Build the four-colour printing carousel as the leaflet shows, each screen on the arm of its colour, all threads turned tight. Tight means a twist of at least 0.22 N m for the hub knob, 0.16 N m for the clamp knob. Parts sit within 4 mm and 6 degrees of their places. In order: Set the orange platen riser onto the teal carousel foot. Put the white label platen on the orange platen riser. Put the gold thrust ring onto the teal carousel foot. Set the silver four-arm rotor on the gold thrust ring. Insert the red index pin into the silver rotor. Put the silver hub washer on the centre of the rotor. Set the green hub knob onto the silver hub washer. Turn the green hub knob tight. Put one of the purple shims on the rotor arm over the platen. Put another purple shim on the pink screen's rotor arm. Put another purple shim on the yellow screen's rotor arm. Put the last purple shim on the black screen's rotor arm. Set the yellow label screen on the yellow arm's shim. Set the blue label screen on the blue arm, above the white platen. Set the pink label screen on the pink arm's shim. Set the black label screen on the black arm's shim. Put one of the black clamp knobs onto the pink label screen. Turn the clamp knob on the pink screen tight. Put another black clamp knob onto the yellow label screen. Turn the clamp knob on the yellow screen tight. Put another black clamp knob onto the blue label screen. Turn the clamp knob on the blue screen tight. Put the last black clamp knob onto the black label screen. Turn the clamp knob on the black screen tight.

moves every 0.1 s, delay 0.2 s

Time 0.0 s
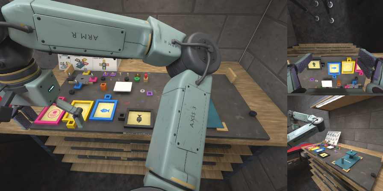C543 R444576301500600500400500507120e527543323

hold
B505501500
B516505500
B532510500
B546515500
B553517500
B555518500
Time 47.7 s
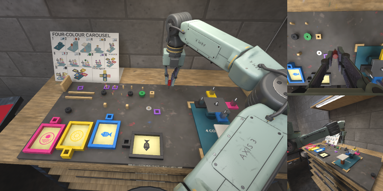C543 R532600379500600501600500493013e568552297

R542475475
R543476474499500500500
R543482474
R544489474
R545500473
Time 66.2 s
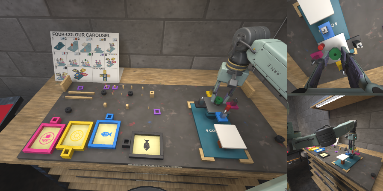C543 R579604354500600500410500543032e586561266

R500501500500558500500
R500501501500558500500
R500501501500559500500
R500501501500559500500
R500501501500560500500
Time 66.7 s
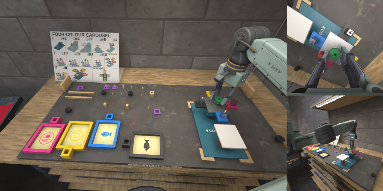C543 R579604354500600500461500592032e585557265

R500501501500559500500
R500501501500560500500
R500501501500559500500
R500501501500558500500e499498501
R500501502500558500500
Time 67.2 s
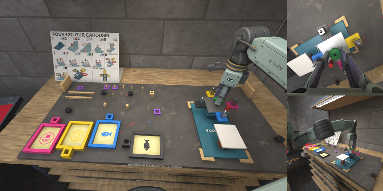C543 R579604354500600500561500579032e583552265

R500501502500559500500e499497500
R500501502500559500500e500501501
R500501502500559500500
R500501502500560500500e500501501
R501501502500560500500e501503501
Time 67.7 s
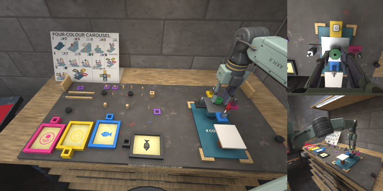C543 R579605354500600500599500488032e583550264

R501501502500560500500
R501501502500559500500e501503501
R501501501500558500500e501503500
R501501501500559500500e500500500
R501501501500559499500e501503501
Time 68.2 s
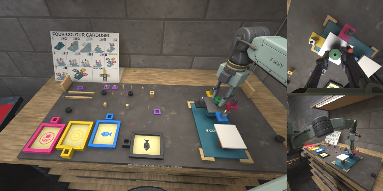C543 R579605354500600500539500408032e583550264

R501501501500559499500
R501501501500559500500
R501500501500559500500
R501500501500555499500
R501500501500536500500
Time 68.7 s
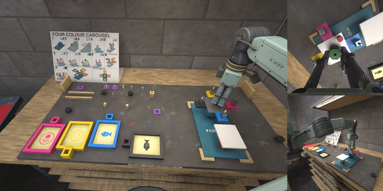C543 R579605354499600500440500420032e582549264

R501500500500516500500
hold
hold
R501500500500499500510
R501500500500499500508
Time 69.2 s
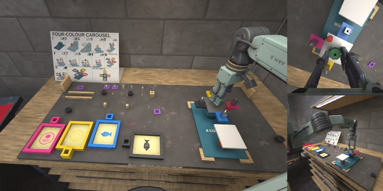C543 R579605354500600500408500462032e580545264

hold
hold
R499499501500499500500
R499495501500494500500
R500491500500486500500
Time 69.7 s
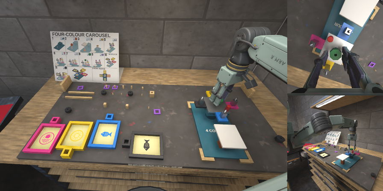C543 R579605354500600500408500461041e580545264

R500492500500469500500e503508501
R500497500500454500500e506514502
R500501500500446500500
R500501500500443499500
R500500500500443499500
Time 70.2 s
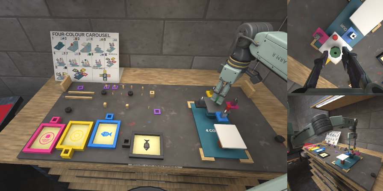C543 R579602355499600500430500428040e582547264

R500500500500443500500
R500500500500443500500
R500500500500443500500
R499500500500443500500
R500500500500443500500
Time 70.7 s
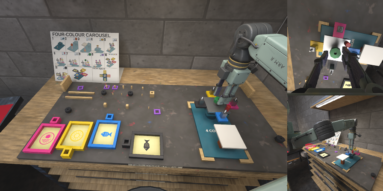C543 R579602354500600500523500403040e584554265

R500500500500442500500
R501500500500442500500
R500500500500443500500
R500501500500443500500e500500500
R500500500500444500500
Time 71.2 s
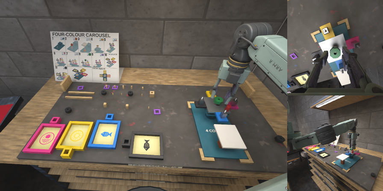C543 R579602354500600500595500468040e585559266

R500499500500444500500
R500500500500443500500e500502502
R500500500500442500500e498493499
R500500500500444500500
R500500500500444500500
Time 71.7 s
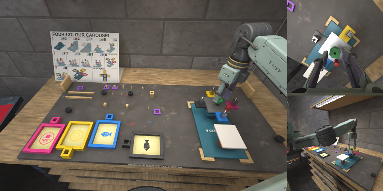C543 R579602354500600500577500564040e585560266

R500501500500443500500e501504502
R500500500500443500500e499494498
R500499500500442500500
R500500500500442500500
R500501500500444500500e501505500
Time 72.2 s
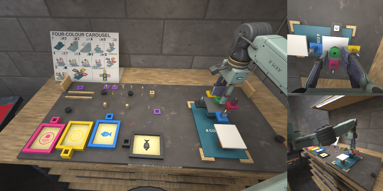C543 R579602354500600500488500599040e585559266

R500501500500446500500e499494498
R500505499500457500500
R500509499500471500500
R500509499500486500500
hold
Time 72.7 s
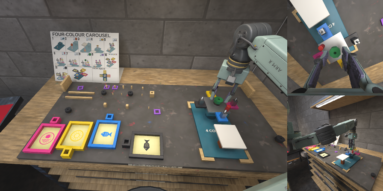C543 R579603354500600500413500549040e585559266

hold
R500500500500501500460
hold
hold
hold
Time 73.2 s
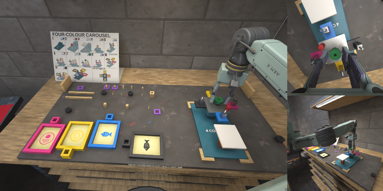C543 R579605354500600500407500538039e586561266

hold
hold
R500500500500504500500
R500500500500523500500
R501500500500544500500
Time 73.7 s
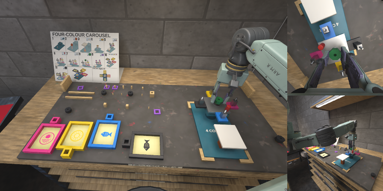C543 R579605354500600500408500538032e586561266

R501500500500557500500
R501500500500558500500e496486497
R500500500500559500500
R500500500500560500500
R500500500500560500500
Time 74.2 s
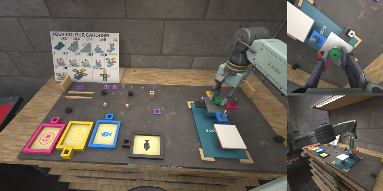C543 R579605354500600500456500590032e585557265

R501500500500559500500
R501500500500560500500
R500499500500559499500e499497499
R500499500500559499500
R500499500500559500500e500498500
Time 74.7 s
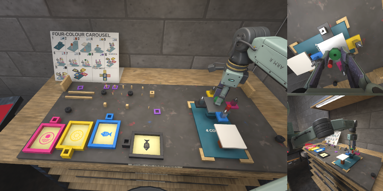C543 R579605354500600500556500583032e583550264

R500499500500559500500e501502500
R500499500500558500500
R500499500500560500500e500501500
R500499500500560500500e501502500
R500499500500560500500
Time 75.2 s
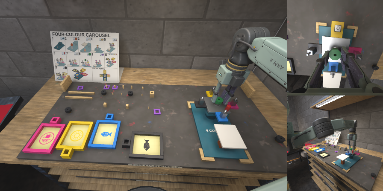C543 R579605354500600500600500494032e583550264

R500499500500559500500e500500501
R500499500500559500500e501503501
R500499500500558500500
R500499500500559500500e500499500
R500499500500559500500e500500501
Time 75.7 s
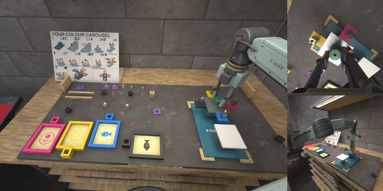C543 R579605354500600500544500410032e583551264

R500499500500559500500e499499500
R500499500500559500500e500501501
R500499500500558500500
R500499500500556500500
R501499500500536500500
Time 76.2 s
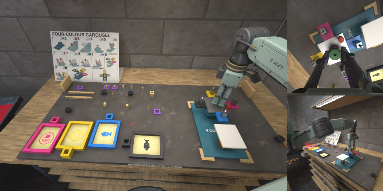C543 R579605354500600500445500416032e583550264

R501499500500516500500
hold
hold
R500499500500500500510
R500499500500500500508
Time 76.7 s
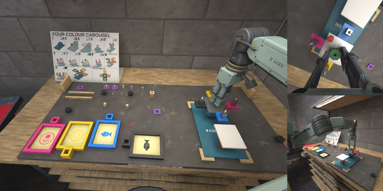C543 R579605354500600500410500457032e582547264

hold
R500500500500499500500
R500499500500498500500
R500495500500494500500
R500491500500486500500e501503501
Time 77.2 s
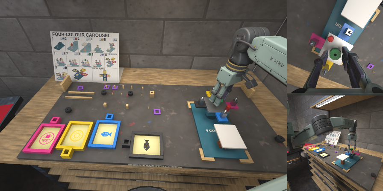C543 R579605354500600500410500457041e582547264

R500492500500469500500e503508501
R500497500500453500500
R500500500500445500500
R500500500500444500500
R500500500500443500500
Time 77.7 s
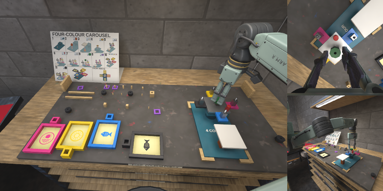C543 R579602354500600500435500424040e583550264

R500500500500443500500
R500500500500443500500
R500500500500443500500
R500500500500442500500
R500501500500444500500
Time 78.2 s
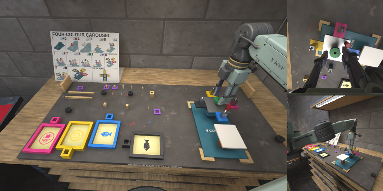C543 R579602354500600500528500404040e584556265

R500500500500443500500
R500500500500444500500e499497500
R500500500500444500500
R500500499500443499500
R500501500500443500500
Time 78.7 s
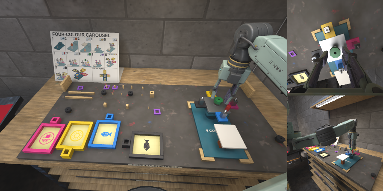C543 R579602354499600500596500473040e585559266

R500500500500444500500e499495500
R500499500500444500500
R500499500500443500500
R500501500500443500500e501505501
R501501500500444500500e499494498
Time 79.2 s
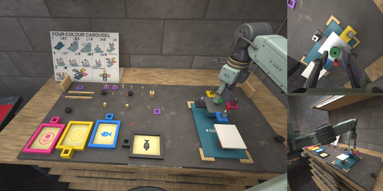C543 R579602354500600500574500567040e585559266

R500500500500443500500
R500499500500443500500
R500501500500444500500e501505501
R500500500500443500500e499495498
R500499500500444500500
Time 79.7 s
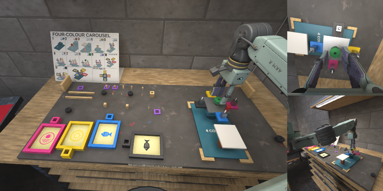C543 R579602354500600500482500598040e585560266

R500500500500445500500
R500507500500457500500
R500511500500472500500
R500508500500487500500
R500503500
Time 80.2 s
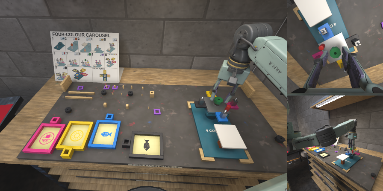C543 R579603354500600500410500544040e586561266

R500500500
R500500500500500500460
hold
hold
hold
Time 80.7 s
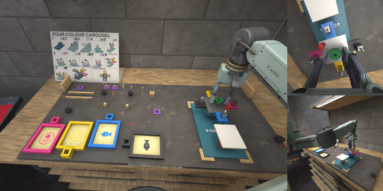C543 R579605354500600500406500533040e586563266

hold
hold
R500500500500504500500
R500500500500523500500
R500500500500545500500
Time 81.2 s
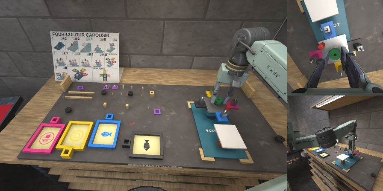C543 R579605354500600500406500533032e586563266

R500500500500556500500
R501500500500559500500
R500500500500559500500e497487497
R500500500500558500500
R500500500500558500500
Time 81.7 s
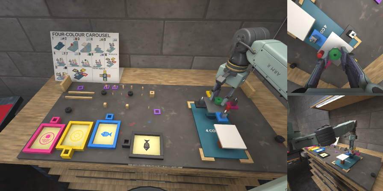C543 R579605354500600500452500588032e586560265

R500500500500560500500
R500500500500559500500
R500500500500559500500
R500500500500558500500
R500500500500560500500e498495500
